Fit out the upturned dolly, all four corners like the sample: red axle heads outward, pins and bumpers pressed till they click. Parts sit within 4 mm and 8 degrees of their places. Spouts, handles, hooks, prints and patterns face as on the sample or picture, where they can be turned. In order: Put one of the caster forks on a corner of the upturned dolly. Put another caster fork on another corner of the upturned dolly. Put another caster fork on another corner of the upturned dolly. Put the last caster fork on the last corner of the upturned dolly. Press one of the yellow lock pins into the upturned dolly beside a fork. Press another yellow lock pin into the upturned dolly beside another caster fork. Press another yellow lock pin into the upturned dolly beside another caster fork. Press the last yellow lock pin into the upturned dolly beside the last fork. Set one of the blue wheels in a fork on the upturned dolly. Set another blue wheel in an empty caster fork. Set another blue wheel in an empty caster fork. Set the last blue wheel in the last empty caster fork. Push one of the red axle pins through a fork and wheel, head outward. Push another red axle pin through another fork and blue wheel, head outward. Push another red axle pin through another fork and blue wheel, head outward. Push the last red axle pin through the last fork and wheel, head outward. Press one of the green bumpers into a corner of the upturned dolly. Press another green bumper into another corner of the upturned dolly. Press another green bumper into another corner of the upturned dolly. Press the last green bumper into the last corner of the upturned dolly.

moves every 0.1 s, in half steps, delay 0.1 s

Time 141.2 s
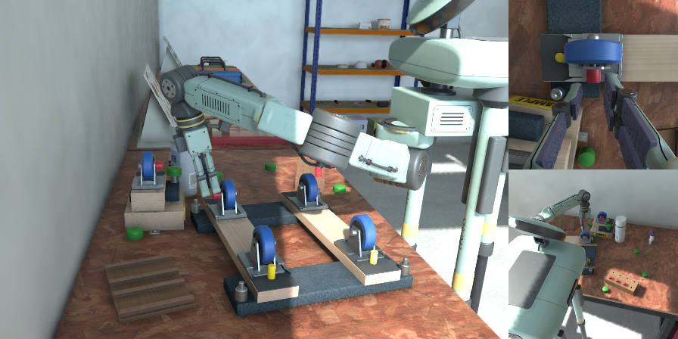C518 R475594520523597508530500405027e536552468

R543456545502500491500
R565482563504500487500
R573500572503500485500e504492501
R572506570505500485500e501494504
R572508570505500485500e495500505
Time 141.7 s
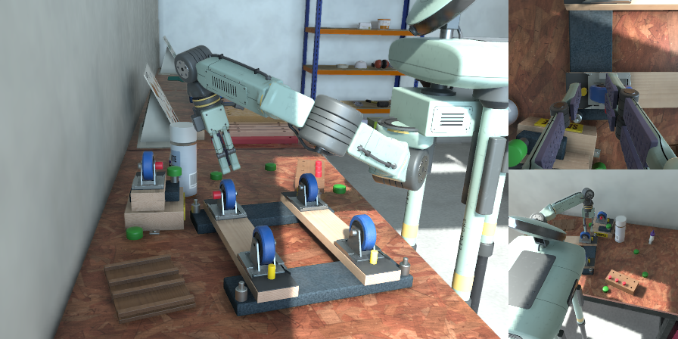C518 R488584533531595509530500404030e537546471

R571510572505500485500e489506506
R573512574505498485500e476530504
R575514573505498485500e472536505
R573514572507500484500e478520510
R575514573507500484500e477514517
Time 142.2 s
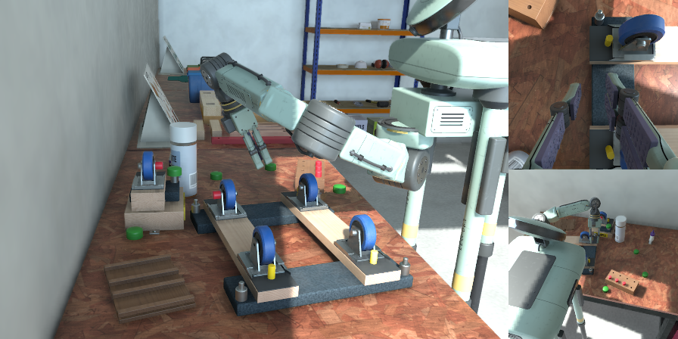C518 R508587553543589513530499405030e533550473

R573514572505500485500e463538519
R571514572505500485500e460540524
R571514572505500485500
R573516574505500485500
R573518574507500484500e458544536
